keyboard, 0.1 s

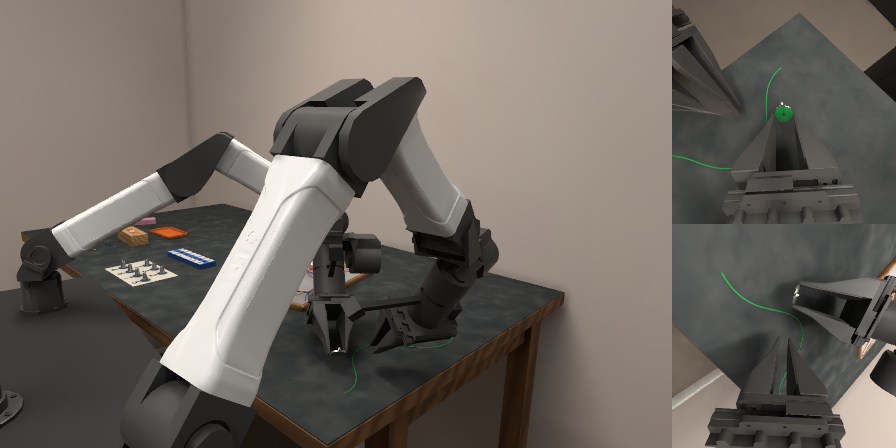R 68 355 694, -28 81 51, -27 -58 77, 11. L 7 364 706, 6 77 -64, -99 -4 -15, 24. Camera 394, 0 23 97, 100 -1 0

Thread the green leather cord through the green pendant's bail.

R> d1 f1 s3 k1 q1 l1 L> a9 r1 w5 x1
